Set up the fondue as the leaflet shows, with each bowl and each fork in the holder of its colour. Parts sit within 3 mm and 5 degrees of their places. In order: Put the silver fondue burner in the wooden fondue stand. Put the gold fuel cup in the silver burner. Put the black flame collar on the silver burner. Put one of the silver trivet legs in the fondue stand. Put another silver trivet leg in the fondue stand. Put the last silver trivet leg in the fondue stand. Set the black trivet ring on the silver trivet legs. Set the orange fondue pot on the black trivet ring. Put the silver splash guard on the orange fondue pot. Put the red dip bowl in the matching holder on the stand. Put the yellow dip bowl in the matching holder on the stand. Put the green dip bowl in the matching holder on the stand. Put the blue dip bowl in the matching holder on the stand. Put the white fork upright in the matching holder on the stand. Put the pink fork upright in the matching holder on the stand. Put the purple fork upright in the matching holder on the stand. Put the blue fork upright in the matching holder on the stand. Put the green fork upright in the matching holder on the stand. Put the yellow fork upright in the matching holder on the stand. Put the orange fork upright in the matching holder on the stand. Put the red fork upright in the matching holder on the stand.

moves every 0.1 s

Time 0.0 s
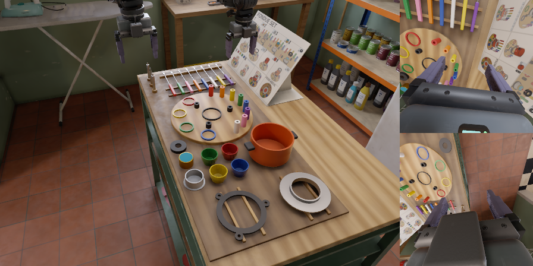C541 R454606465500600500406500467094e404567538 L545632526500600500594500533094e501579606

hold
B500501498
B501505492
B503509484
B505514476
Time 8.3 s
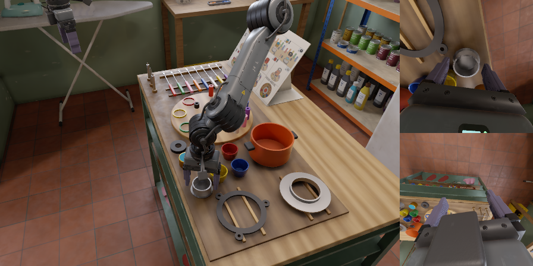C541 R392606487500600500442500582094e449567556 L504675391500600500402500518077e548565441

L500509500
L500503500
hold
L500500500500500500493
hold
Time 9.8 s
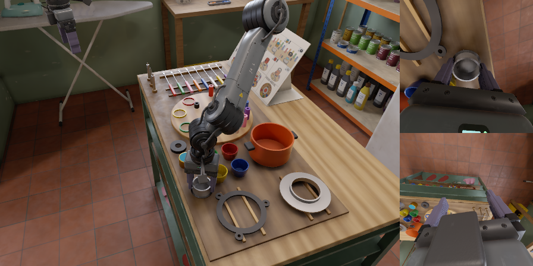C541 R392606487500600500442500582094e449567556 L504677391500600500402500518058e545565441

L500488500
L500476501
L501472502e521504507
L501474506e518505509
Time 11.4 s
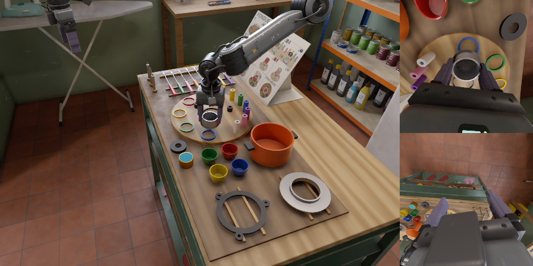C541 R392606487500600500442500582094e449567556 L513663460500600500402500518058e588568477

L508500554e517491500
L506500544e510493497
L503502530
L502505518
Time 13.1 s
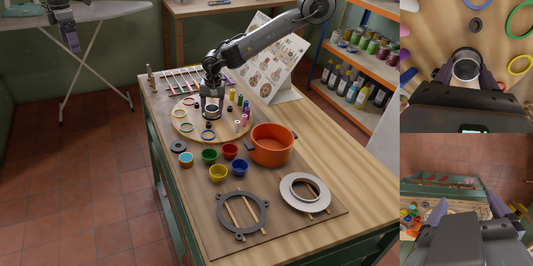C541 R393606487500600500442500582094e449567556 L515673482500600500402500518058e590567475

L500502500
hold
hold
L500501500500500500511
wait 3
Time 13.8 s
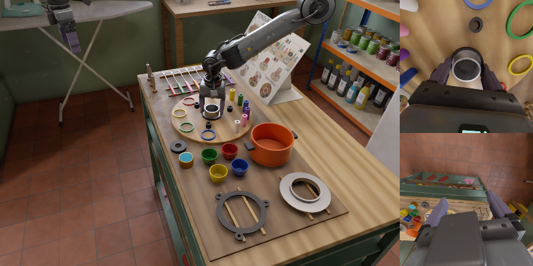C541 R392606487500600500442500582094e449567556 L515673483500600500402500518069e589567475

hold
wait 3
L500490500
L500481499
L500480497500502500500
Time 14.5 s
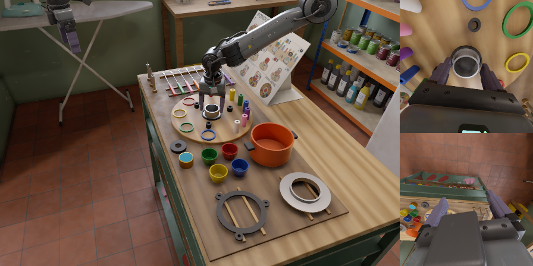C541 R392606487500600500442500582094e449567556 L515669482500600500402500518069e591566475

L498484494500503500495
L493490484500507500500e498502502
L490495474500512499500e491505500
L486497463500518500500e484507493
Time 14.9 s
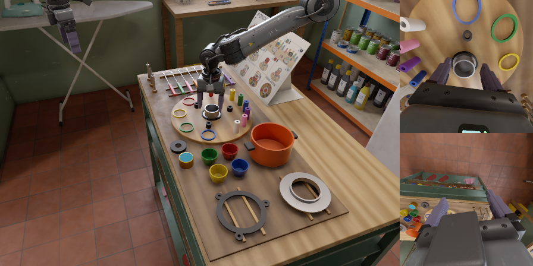C541 R393606487500600500442500582094e449567556 L512664476500600500404500529065e591567475

L482498453500522500500
L480498448500524500500
L479498445500525500500
L479498444500526500500
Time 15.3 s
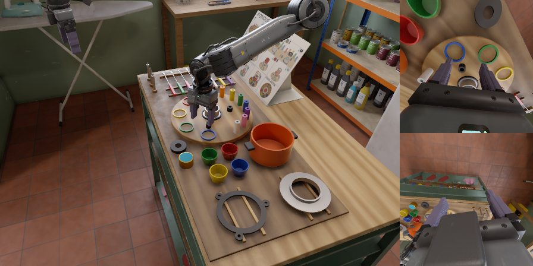C541 R392606487500600500442500582094e449567556 L504663454500600500421500561064e580569465

L479498444500526500500e467499465
L479498447500525500500e467496467
L481498450500524500500e468493468
L484498457500520500500
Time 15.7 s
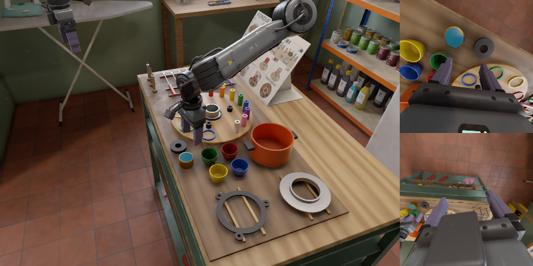C541 R392606487500600500442500582094e449567556 L495662430500600500450500587064e566568450

L488498466500516500500
L492499478500511500500
L495500487500506500500
L498500494
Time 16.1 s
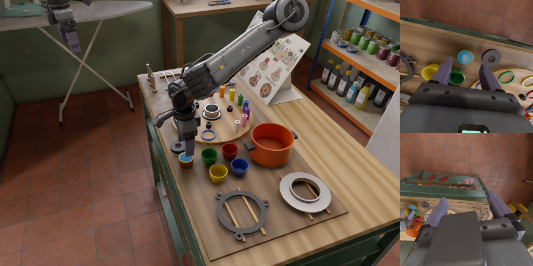C541 R392606487500600500442500582094e449567556 L491662419500600500466500594064e559565443

hold
L500500500500500500500
hold
L500501500
L500508500
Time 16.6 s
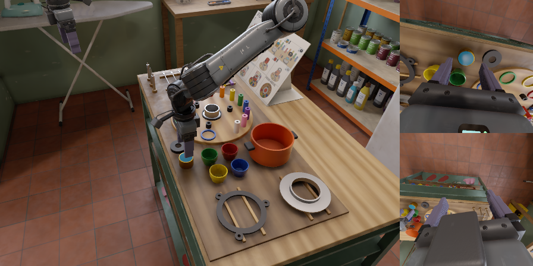C541 R392606487500600500442500582094e449567556 L491662418500600500467500594064e558565442

L501515500
L501518500
L500518500
L499516500
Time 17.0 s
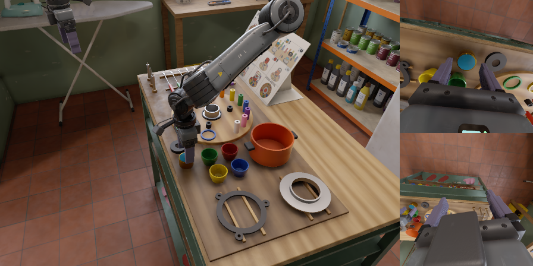C541 R393606487500600500442500582094e449567556 L491669418500600500467499594064e555565443

L500513500
L501508500
hold
hold
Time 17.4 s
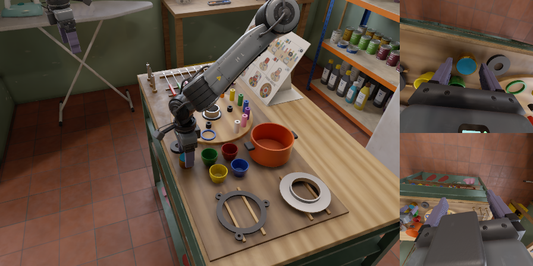C541 R392606487500600500442500582094e449567556 L491673418500600500466500594064e554566443

L500500500500500500493
hold
hold
hold
L500499500500500500493
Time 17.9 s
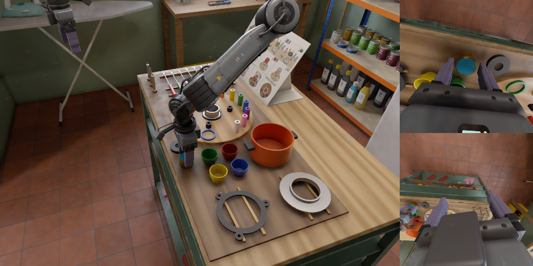C541 R392606487500600500442500582094e449567556 L491673418500600500466500594057e554566443

hold
L500500500500500500493
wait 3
L500500500500500500493
L500499500500500500504
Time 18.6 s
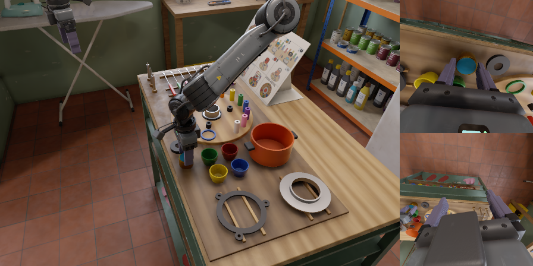C541 R392606487500600500442500582094e449567556 L491673418500600500466500594048e554566443

L500491500
L500481501e510500501
L503476507
L506477516
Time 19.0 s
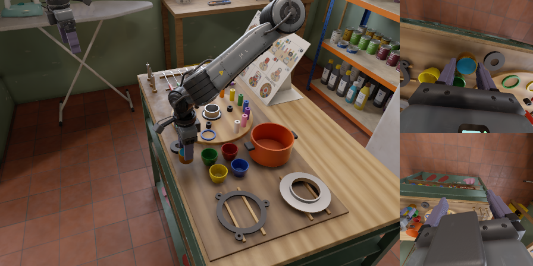C541 R392606487500600500442500582094e449567556 L491666420499600500466500594048e558566444

L511481529
L515486540
L519490551
L521491557e532502522
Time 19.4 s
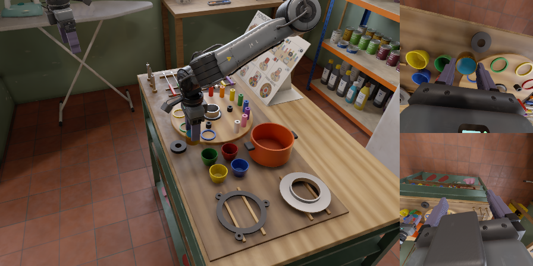C541 R392606487500600500442500582094e449567556 L498659436500600500466500594048e570566448

L522492560e532501523
L523494561e530498521
L522494559e528495517
L521494557e525493514
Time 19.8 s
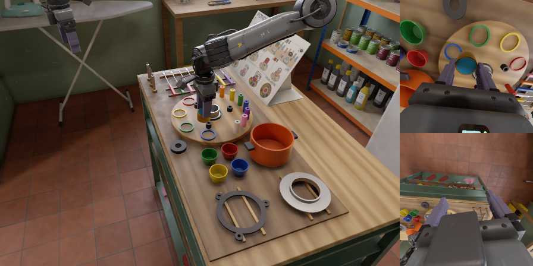C541 R392606487500600500442500582094e449567556 L508656463500600500466500594048e584565458

L518495549e520493509
L515496540e514494503
L510500526e508496500
L506504515
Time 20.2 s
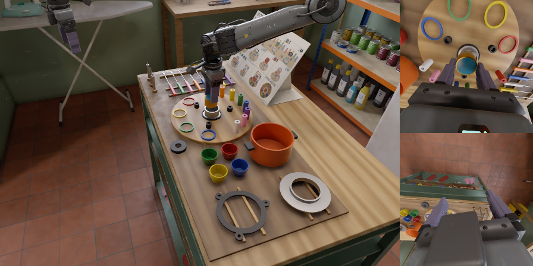C541 R393606487500600500442500582094e449567556 L514654481500600500466500594048e590562460

L502507507
L500509502
L500506499
hold
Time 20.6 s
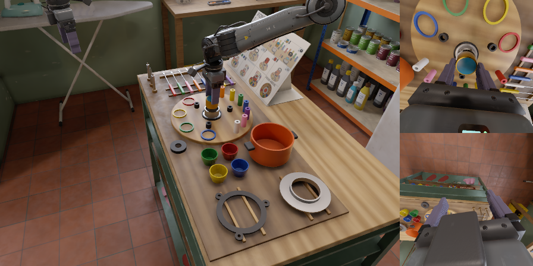C541 R392606487500600500442500582094e449567556 L515658482500600500466500594048e589562459

hold
hold
L500506500
L500513501
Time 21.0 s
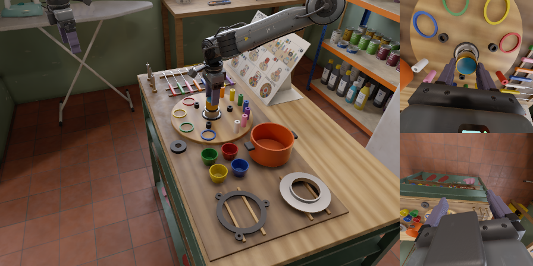C541 R393606487500600500442500582094e449567556 L515659482500600500467500594048e589562458

L500515500
L500515500
L500515500
L500513500
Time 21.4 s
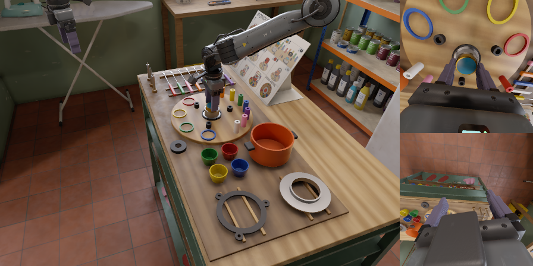C541 R392606487500600500442500582094e449567556 L515665482500600500466500594048e586564457

L500507500
hold
hold
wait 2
L500500500499500500511
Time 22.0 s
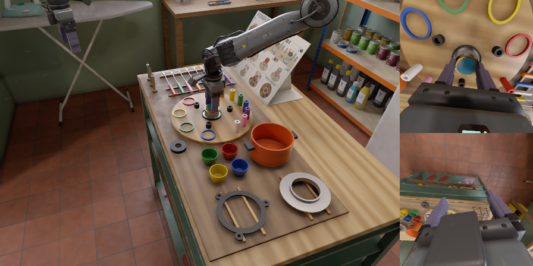C541 R392606487500600500442500582094e449567556 L515667482500600500466500594048e586564457

hold
L500500500
hold
hold
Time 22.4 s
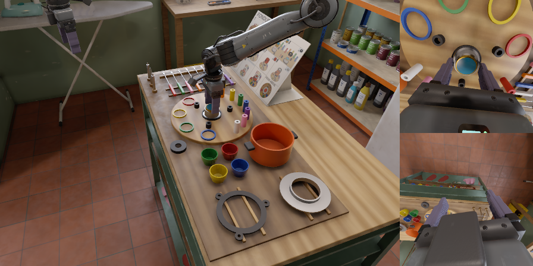C541 R392606487500600500442500582094e449567556 L515667482500600499466500594059e585564457

hold
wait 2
L500491500
L500482500
L498483497501499500500
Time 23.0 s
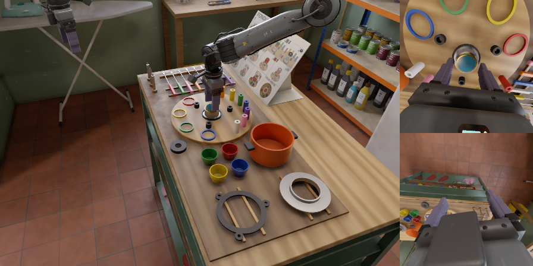C541 R392606487500600500442500582094e449567556 L515663482500600500467500594059e587563457

L495489493501498500514
L490496486500496500500e498505509
L484502478500492500500
L477506468500489500500
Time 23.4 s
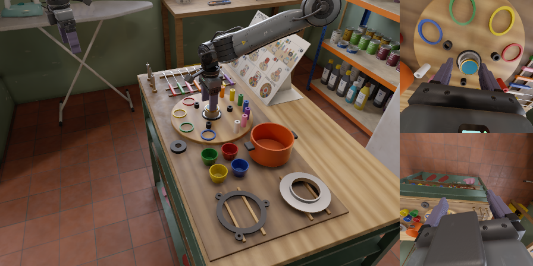C541 R393606487500600500442500582094e449567556 L511661476500600500460499592068e586565460

L470508459500487500500
L467509455500485499500e469516507
L467509454500484500500e465514505
L468509455500484500500e464511499
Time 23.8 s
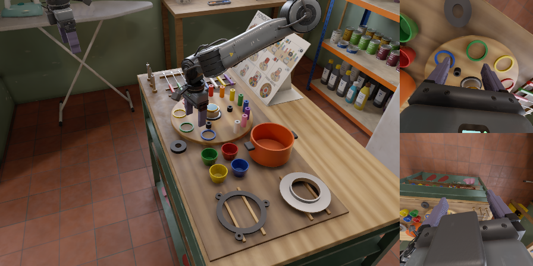C541 R392606487500600500442500582094e449567556 L497665457500600501441499581073e573571462

L469508456499485500500e463508495
L473507463499488500500
L479505472500491500500
L487503481500493500500
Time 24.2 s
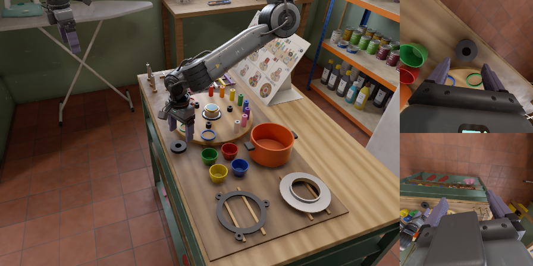C541 R392606487500600500442500582094e449567556 L485668441500600501427500568073e559574460

L492502488499496500500
L497501494
L499500499500500500500
hold
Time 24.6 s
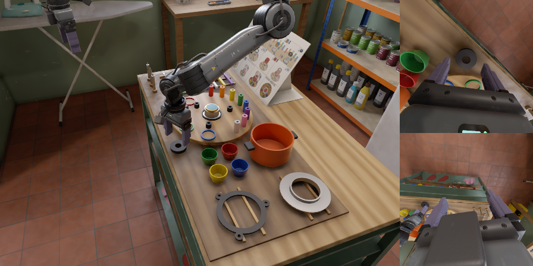C541 R392606487500600500442500582094e449567556 L483669438500600500424500565073e556573459

L500500500
L500501500
L501508500
L501514500
L500517500
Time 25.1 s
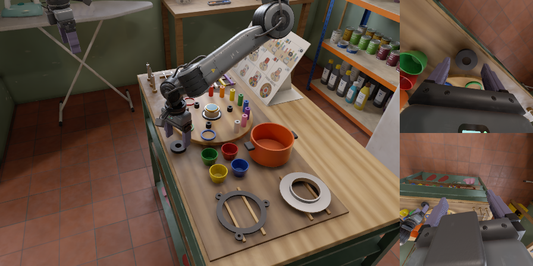C541 R393606487500600500442500582094e449567556 L483672438500600500424500565073e555573458

L500518500
L500517501
L500514501
L500508500
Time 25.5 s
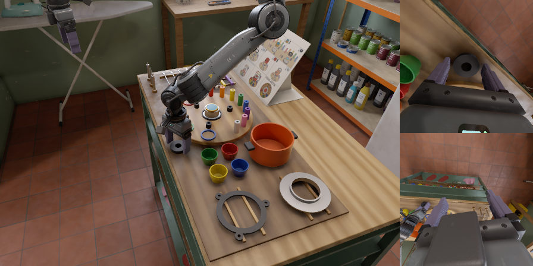C541 R392606487500600500442500582094e449567556 L483679438500600500424500565073e551573457

hold
hold
L500500500500500500493
hold
hold
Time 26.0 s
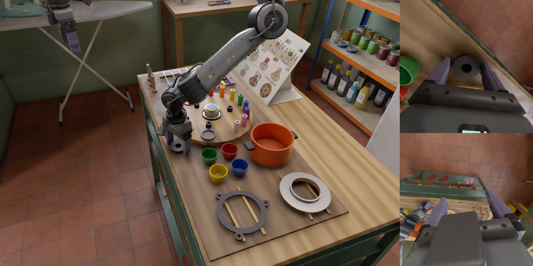C541 R392606487500600500442500582094e449567556 L483680438500600500424500565071e551573457

hold
L500500500500499500493
hold
L500500500500500500493
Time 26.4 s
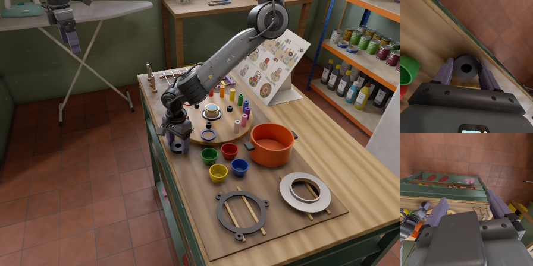C541 R392606487500600500442500582094e449567556 L483680438500600500424500565059e551573457

hold
L500500500500500500493
L500500500500500500504
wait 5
L500490500
L501481501
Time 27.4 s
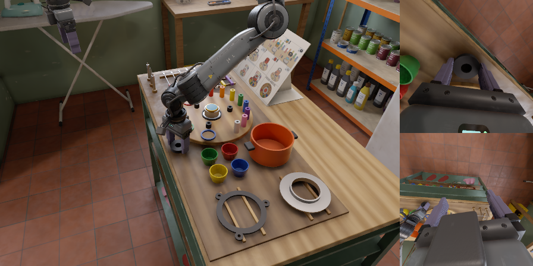C541 R392606487500600500442500582094e449567556 L483678438500600500424500565058e552573457

L506480507e517502507
L511483515e521502512
L519486528e529501515
L526486537e537499516
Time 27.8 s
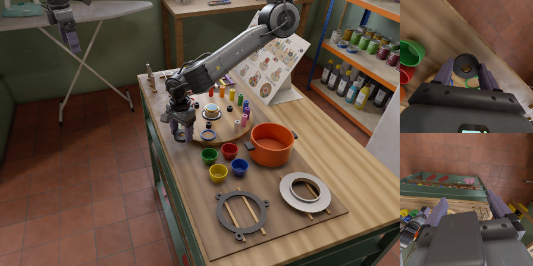C541 R392606487500600500442500582094e449567556 L488670445500600500424500565058e562574462

L533486545e542496518
L535485549e544492517
L535487550e542488513
L534490548e538485507
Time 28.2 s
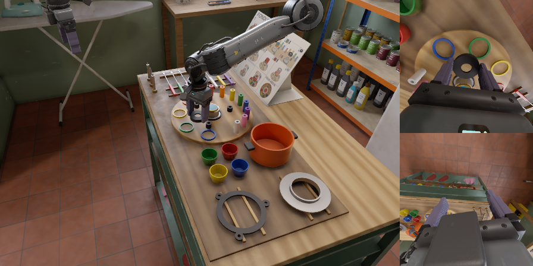C541 R392606487500600500442500582094e449567556 L503664466500600500424500565058e581570469

L530494542e530485501
L524498534e521488496
L516500523e512492495
L509501513e506495497
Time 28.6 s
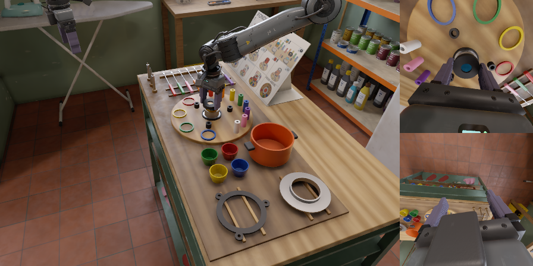C541 R393606487500600500442500582094e449567556 L514662481500600500424500565058e591565468

L504501505e503498499
hold
hold
L500500500
hold
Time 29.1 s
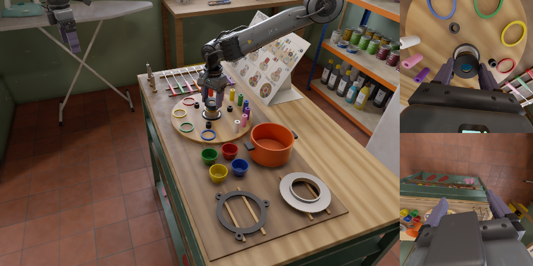C541 R392606487500600500442500582094e449567556 L515663482500600500424500565058e591564467

L500505500
L500510500
L500511500
L499509500500500500511
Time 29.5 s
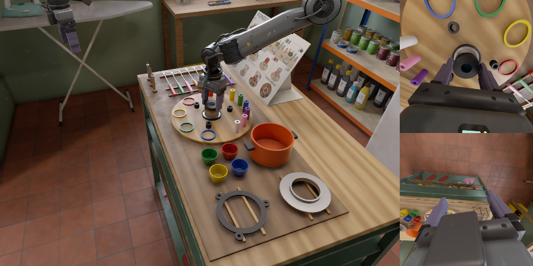C541 R392606487500600500442500582094e449567556 L515666482500600500424500565058e590565467

L500506500
L500502500
hold
hold
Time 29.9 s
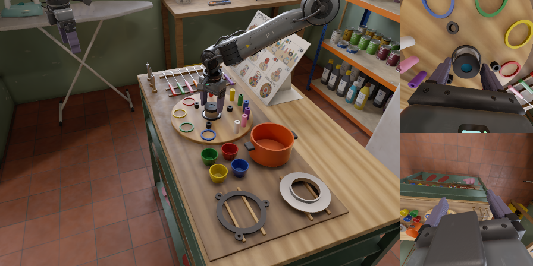C541 R392606487500600500442500582094e449567556 L515668482500600500424500565069e589565466

hold
L500488500
L500476500
L500473500
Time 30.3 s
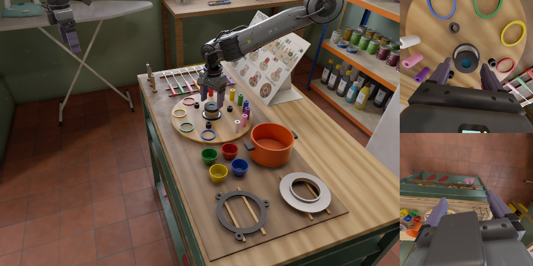C541 R393606487500600500442500582094e449567556 L515661482500600500424500565069e591564467

L500477500
L500486500
hold
hold
hold
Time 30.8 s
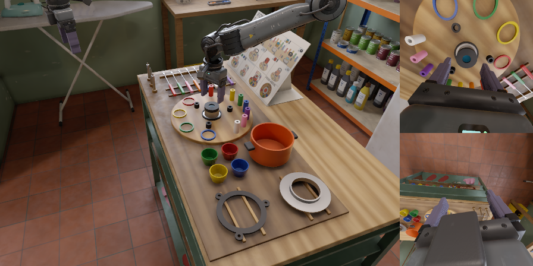C541 R392606487500600500442500582094e449567556 L515656482500600500424500565069e594563469

B499500497
B497500488
L500500501 B495500476
B492499463
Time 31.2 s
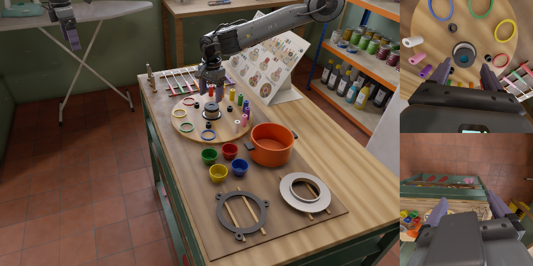C541 R391606494500600500447500585094e451567559 L513656484500600500427500569069e592564467

B490499452
B488500442
B486500435
B484500429
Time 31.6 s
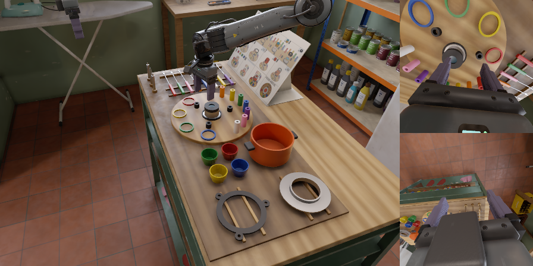C541 R388606522500600500463500593094e458567574 L506656489500600500441500581069e582564459

B484500426
B484500425
B484500426
B485500429
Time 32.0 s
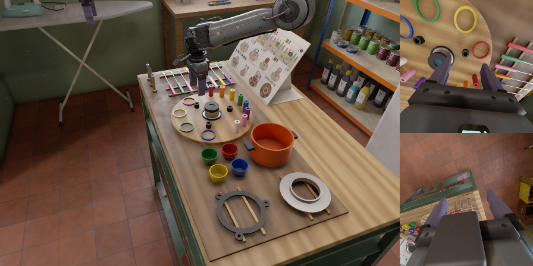C541 R393606557500600500485500599094e473567591 L500656498500600500461500592069e566564451

B486500435
B488500443
B490500453
B492500464
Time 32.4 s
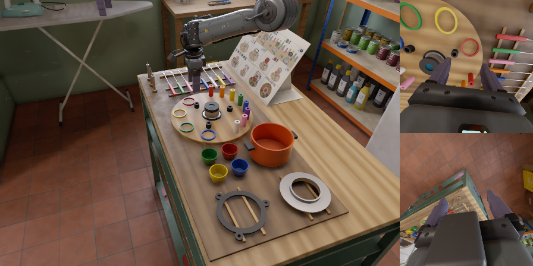C541 R401606581500600500502500600094e486567602 L497656505500600500477500597069e554564448

B495500476
B498500488
hold
hold
